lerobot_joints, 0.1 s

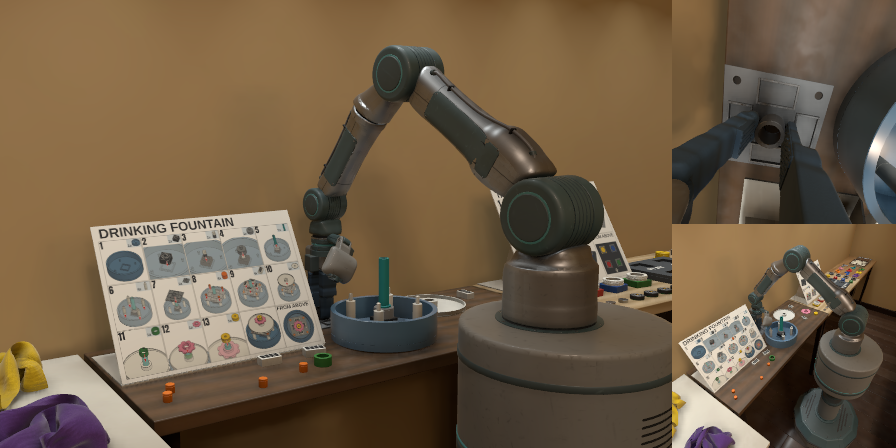R joints 4 49 93 1 38 -79, 625 -35 24, 0 1 -100, -97 26 0, 33. Torso joints 180. Base. Camera -619 1073 470, 73 -67 -14, -68 -74 -1
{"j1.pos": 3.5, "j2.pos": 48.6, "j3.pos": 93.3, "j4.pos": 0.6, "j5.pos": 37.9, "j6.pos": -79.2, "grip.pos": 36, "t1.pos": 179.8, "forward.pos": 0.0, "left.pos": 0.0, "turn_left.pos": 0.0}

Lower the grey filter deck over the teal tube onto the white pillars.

{"j1.pos": 3.6, "j2.pos": 46.1, "j3.pos": 94.0, "j4.pos": 0.6, "j5.pos": 39.5, "j6.pos": -79.1, "grip.pos": 0, "t1.pos": 179.8, "forward.pos": 0.0, "left.pos": 0.1, "turn_left.pos": 0.0}
